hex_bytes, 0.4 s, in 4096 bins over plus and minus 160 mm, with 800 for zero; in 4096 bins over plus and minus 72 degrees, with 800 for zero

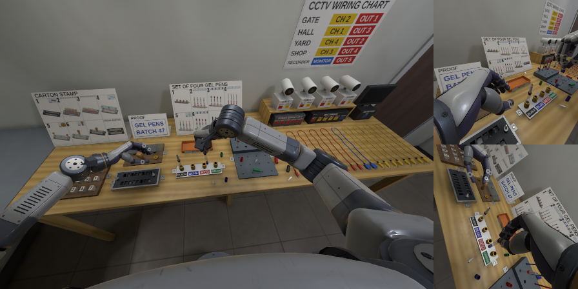R -49 452 371, 0 100 0, -73 0 68, 0, tips 15 40 124, 24 56 125, 6 53 124, -10 41 61, -21 40 55. L -297 500 371, 72 68 12, -14 30 -94, 24, tips 15 -27 124, 21 -66 126, 4 -66 126, -12 -67 122, -27 -69 109. Base. Head -7 49. Camera 654, 0 75 66, 100 0 0

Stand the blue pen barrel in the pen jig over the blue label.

918AD59F4800800800FF7800800800800800800800800800800800800800800800800800800800800800BF9800800800800800800800800800800800800800800800800800800800800
